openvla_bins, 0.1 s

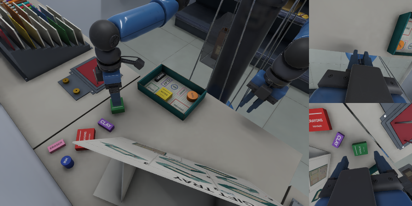R -137 -36 647, -4 61 79, -23 -78 58, 80. L 318 9 633, -24 60 76, -72 -64 28, 19. Base. Camera 1384, 4 -61 -79

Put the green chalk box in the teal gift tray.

128 129 129 128 128 128 218 128 128 128 128 128 128 52 128 128 128
